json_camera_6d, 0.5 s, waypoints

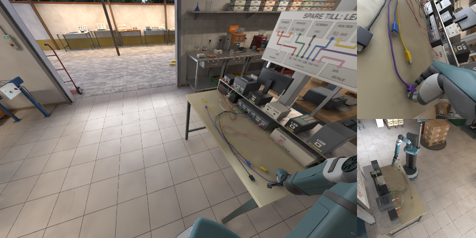R 601 374 706, 35 78 52, 36 -63 69, 6, tips 15 30 125, 16 58 126, 6 44 70. Base. Head 32 42. Camera 766, 0 -74 -67
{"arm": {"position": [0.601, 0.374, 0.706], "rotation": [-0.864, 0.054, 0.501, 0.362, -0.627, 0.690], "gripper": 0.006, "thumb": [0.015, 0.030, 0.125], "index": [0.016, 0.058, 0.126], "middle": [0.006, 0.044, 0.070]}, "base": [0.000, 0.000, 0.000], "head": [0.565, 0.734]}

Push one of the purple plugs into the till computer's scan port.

{"arm": {"position": [0.601, 0.369, 0.714], "rotation": [-0.799, 0.374, 0.470, 0.126, -0.660, 0.740], "gripper": 0.000, "thumb": [0.016, 0.043, 0.120], "index": [0.018, 0.047, 0.121], "middle": [0.006, 0.044, 0.065]}, "base": [0.000, 0.000, 0.001], "head": [0.564, 0.734]}
